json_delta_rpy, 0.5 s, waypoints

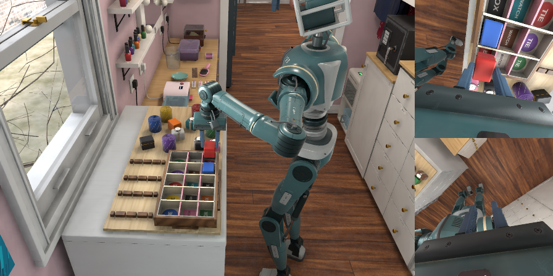R 289 -250 426, 1 0 -100, -1 -100 0, 30. L 257 469 114, 1 0 -100, 91 42 0, 39. Base. Camera -217 1388 843, 39 -73 -56, -89 -47 0

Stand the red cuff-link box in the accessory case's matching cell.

{"right": {"position": {"x": -0.1, "y": -0.2, "z": 0.1}, "grip": 0.27}, "left": {"position": {"x": 2.0, "y": 0.1, "z": -41.7}, "rotation": {"roll": 0.0, "pitch": 0.0, "yaw": 0.1}, "grip": 0.32}, "base": {"forward": -0.2, "left": 0.2, "turn_left": 0.0}}
